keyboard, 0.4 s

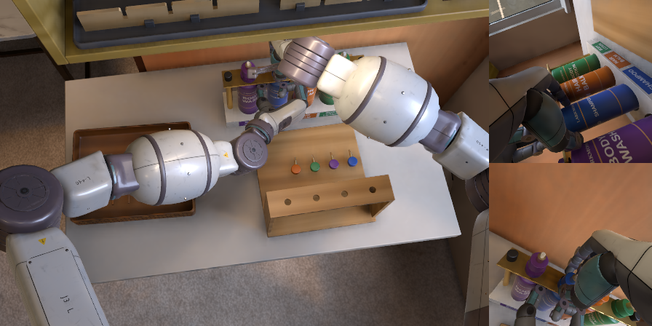R 80 975 587, -1 100 1, -7 -1 100, 21, tips 28 38 153, 30 81 155, 5 78 153. L 83 1030 579, -12 26 96, -99 0 -13, 37, tips 22 -20 154, 21 -100 155, 8 -54 93. Base. Camera 1195, 0 94 34, 100 0 0

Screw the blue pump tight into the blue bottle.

R> x15 thumb -2 0 0 L> a4 r1 s39 z3 thumb 0 -2 0 index 1 4 0
